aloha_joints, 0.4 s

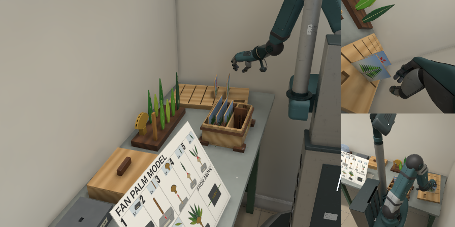R joints -58 25 136 -39 -32, 331 425 164, 49 18 -86, 10 96 26, 20, tips 15 29 124, 21 64 125, 4 64 125. Torso joints 688. Base. Camera -1250 268 833, 82 27 -50, 29 -96 -5
[-1.012, 0.433, 2.381, -0.687, -0.557, 0.21, 0.015, 0.029, 0.124, 0.021, 0.064, 0.125, 0.004, 0.064, 0.125, 0.688, 0.000, 0.000, 0.000]

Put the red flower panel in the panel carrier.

[-1.044, 0.449, 2.317, -0.608, -0.565, 0.21, 0.015, 0.029, 0.124, 0.021, 0.064, 0.125, 0.004, 0.064, 0.125, 0.688, 0.000, 0.000, 0.001]
